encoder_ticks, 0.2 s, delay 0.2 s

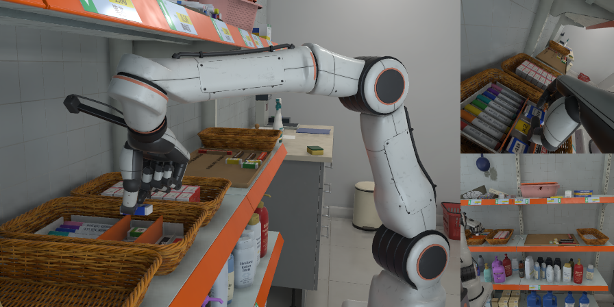R joints -34 14 81 -79 119 81, 586 159 82, 18 -3 -98, 8 -100 5, 11, tips 25 44 155, 25 88 157, 9 64 89, -14 61 80, -31 59 72. Torso joints 404. Base. Camera 223 937 357, 22 -96 -19, -97 -23 1
1666,2207,2973,1145,3400,2975,11,25,44,155,25,88,157,9,64,89,-14,61,80,-31,59,72,404,0,0,2048

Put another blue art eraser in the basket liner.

1654,2251,2904,1253,3402,3003,0,25,53,152,26,80,154,9,64,90,-14,62,79,-31,59,72,404,0,0,2048
